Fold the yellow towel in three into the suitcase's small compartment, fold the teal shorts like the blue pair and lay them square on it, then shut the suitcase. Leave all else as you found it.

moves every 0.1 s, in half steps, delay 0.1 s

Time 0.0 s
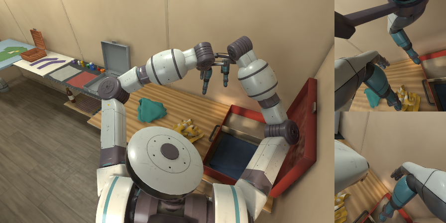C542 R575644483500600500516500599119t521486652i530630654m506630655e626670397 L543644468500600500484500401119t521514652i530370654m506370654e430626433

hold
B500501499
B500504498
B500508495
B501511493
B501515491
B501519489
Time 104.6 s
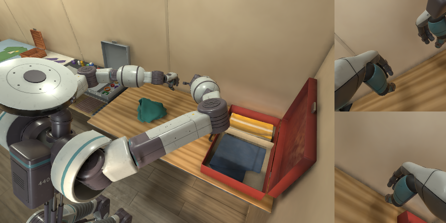C542 R558700533522595522549469581026t521535653i530581654m506581654e539626387 L500701549516595527451531419027t521465653i530419654m506418654e362651513

R441482497494498511500i500501500m500501500 L423484528490500506500i500499500e431480513
R442482498495498510500t500498500i500501500m500501500e494476505 L425482527490500506500t500502500i500499500m500499500e434482510
R444484497494500508500m500501500e493476507 L425482527491500505500t500501500i500499500e434484508
R444486497492498509500i500501500m500501500e493480507 L425486527491500505500t500501500i500498500m500498500e435484505
R442484498494498511500m500501500e494482505 L426484528491500505500i500499500m500499500e436484503
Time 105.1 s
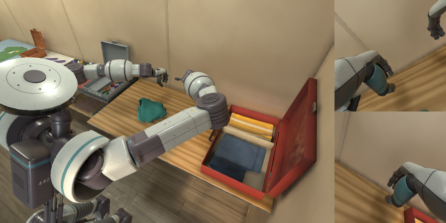C542 R540696532513598517551479584030t521533653i530583654m506583655e537621388 L476696556511598518449521416030t521467653i530417654m506417654e343646515

R442486498494498511500e494484508 L426486528491500505500e440486502
R442492498494500508500e492488512 L425492527493500507500e438490499
R441494499494500505500e491488516 L423494528493500507500e439490498
R441500499493500504500e489488518 L423500528491500505500e441492497
R441502499493500504500e488490519 L423502528493500504500e438496494
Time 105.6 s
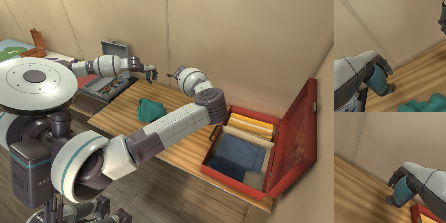C542 R523694530507599511551487585030t521533653i530583654m506584655e535617391 L455694563507599511449513415030t521467653i530416654m506416654e326644515

R442498501493500504500e488488519 L423498528493500504500e442494492
R442500498491500505500e488490519 L422500527493500504500e444494491
R441502497491500505500e488492519 L425500527494500505500e445496490
R441498499493500504500e486490520 L425498527494500505500e447496488
R441500499494500505500e487490522 L423500528493498504500e446496487
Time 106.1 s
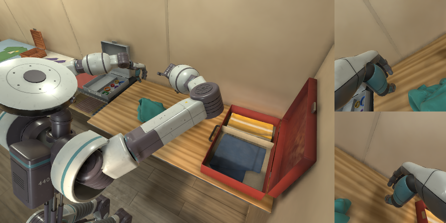C542 R509694529503600505552494585030t521533653i530583654m506584655e532615397 L436694569503600506448506415030t521467653i530416654m506416654e309642512

R441500499494500505500e485490522 L422500529493498504500e447496486
R442498498493500504500 L423500528494500505500e453496486
R448500498493500504500 L429500526494500505500e454496485
R466498501 L458498516
R489502499 L486500505
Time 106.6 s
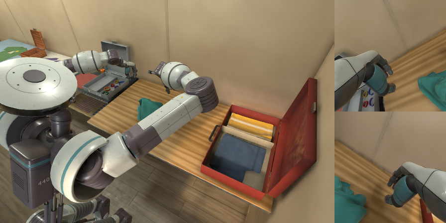C542 R494694529500600500552500585030t521533653i530583654m506584655e528612402 L417694575500600500449500414030t521467653i530416654m506416654e297641508

hold
hold
hold
hold
R499500501 L499502501
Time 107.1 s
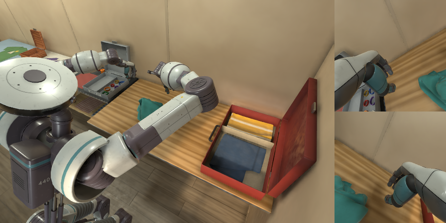C542 R495694529500600500552500585030t521533653i530583654m506584655e528612402 L417694575500600500449500414030t521467653i530416654m506416654e297641508

hold
hold
R500500500
L500500500
R499500501
L507502499500508500500
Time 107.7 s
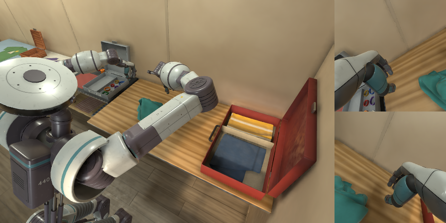C542 R494694529500600500552500585030t521533653i530583654m506584655e528612403 L417694575500600500449500414030t521467653i530416654m506416654e297641508

L522504494500522500500
L533506489500530500500
L535506488500532500500
L535508488499532499500
L535508488499532499500e519502507
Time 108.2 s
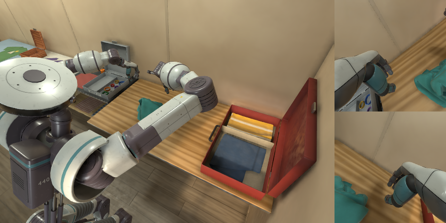C542 R494694529500600500552500585030t521533653i530583654m506584655e528612403 L425696573500600500428500430030t521467653i530416654m506416654e301643509

L535506488500532500500t500499500i500501500
L535504488500532500500t501495499i500503499m500501499
L533506489499532499500t500499500i499500500m499500500
L535508488499534499500t500501500m500501500
L535506488501534499500i500498501m500499501
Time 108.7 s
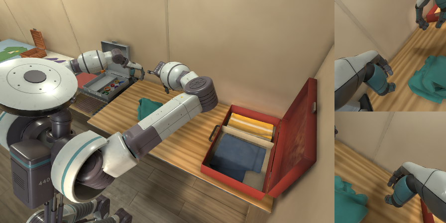C542 R494694529500600500552500585030t521533653i530583654m506584655e528613403 L434698570500600500412500453027t521465653i530418654m505417654e309645512

L535506488500532500500t500497500i500502500m500501500
L533508486500532500500t500500501i500501500m500501500e535510506
L535506488500532500500t500498500i500503500e538506506
L530512489500532500500t500502500i501500500e537512505
L526522487499530499500t500501500e537520505
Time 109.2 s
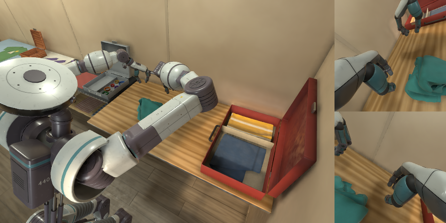C542 R494694529500600500552500585030t521533653i530583654m506584655e528612403 L444700566500600501401500486026t521465653i530419655m506418654e319648514

L523526487499530499500i500499500
L523526487500530500500
L523528487500530500500
L523526487500530500500
L523526487500530500500
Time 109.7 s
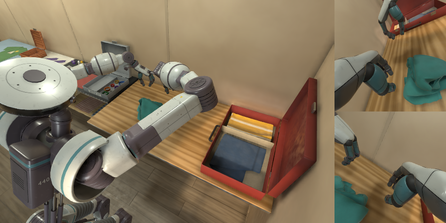C542 R494694529500600500552500585030t521533653i530583654m506584655e528612403 L450706563501600500401501512028t521466653i530418655m506418654e329655514

L523526487500530500500
L523526487500530500500e549512501
L523528487501530501500e548508500
L523528487501530501500
L522526486499530501500
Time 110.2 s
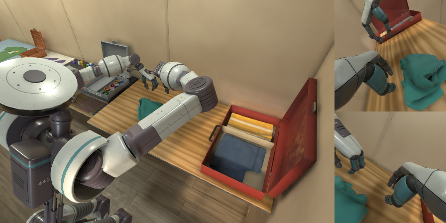C542 R494695529500600500552500585030t521533653i530583654m506584655e528613403 L456714560500600500408500540028t521466653i530418655m506418654e342659514

L518520490499522501500
L509510495500510500500
hold
hold
hold
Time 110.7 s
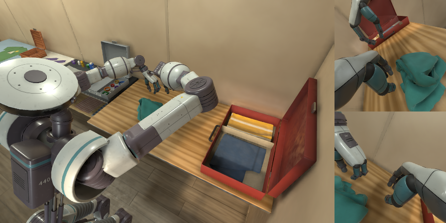C542 R494694529500600500552500585030t521533653i530583654m506584655e528613403 L459717558500600500414500552028t521466653i530418655m506418654e347661514

L501522501i500501500m500501500
L504546502t500499500
L505556503
L504554504m500501500e512518495
L503552503
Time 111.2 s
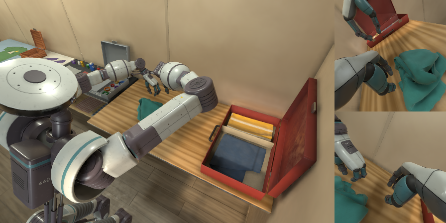C542 R494695529500600500552500585030t521533653i530583654m506584655e528612403 L460726558500600500414500552026t521465653i530419655m506419654e350665513

L503550500
L500542497
L497528497
L497522497
L498524494
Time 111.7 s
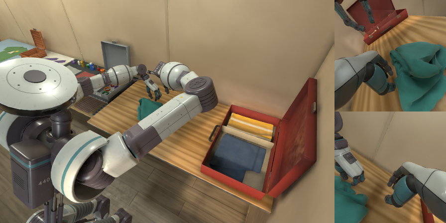C542 R494694529500600500552500585030t521533653i530583654m506584655e528612403 L460738558500600500414500551026t521465653i530419655m506419654e351670511

L498524494
L499524496
L499518499
L499514499
L499510499
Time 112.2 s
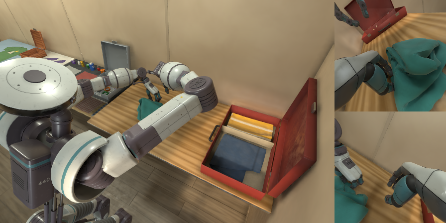C542 R494694529500600500552500585030t521533653i530583654m506584655e528612403 L460743557500600500414500552026t521465653i530419655m506419654e350673511

L499510499
L500508500e501496501
L501508499t500499500
L500506500
hold
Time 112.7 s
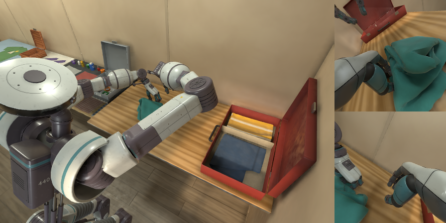C542 R494694529500600500552500585030t521533653i530583654m506584655e528613403 L459745557500600500414500552025t521465653i530419655m506419654e350673511

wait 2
L500506500
L500508500t501492498i500505498m500502499
Lt502480494i500513496m500506498
Lt504469488i500520493m501510496
Lt504472489i499518494m501510497
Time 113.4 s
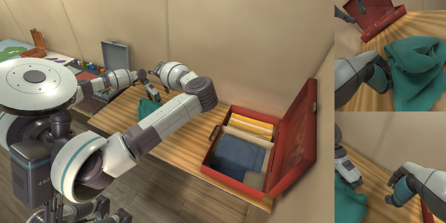C542 R494694529500600500552500585030t521533653i530583654m506584655e528613403 L459746557500600500414500552000t523444647i530431651m506427651e351674510

L500502500t502484494i499511496
Lt503485494i499513495m500504499
Lt503485494i500515495m500503500
Lt504483492i500517494m500504499
Lt504483493m500504499
Lt504481492i500518493m500505499
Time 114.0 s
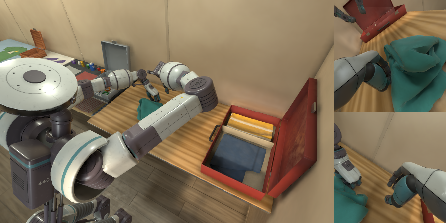C542 R494694529500600500552500585030t521533653i530583654m506584655e528612403 L459746557500600500414500552000t521442648i529431652m506433651e350674510

Lt504480491i500519493m500505499
Lt504480490i499520492m500506498
Lt504479490m500506498
L500504500i498520491
Lt504478489i500521491
Lm500505498
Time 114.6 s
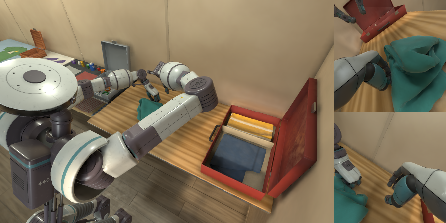C542 R494694529500600500552500585030t521533653i530583654m506584655e528613403 L459746557500600500414500552000t521442649i528431653m506435651e350674510

Lt505477489
Lm501506497
hold
L500498503t504478489
L504490507i495520491
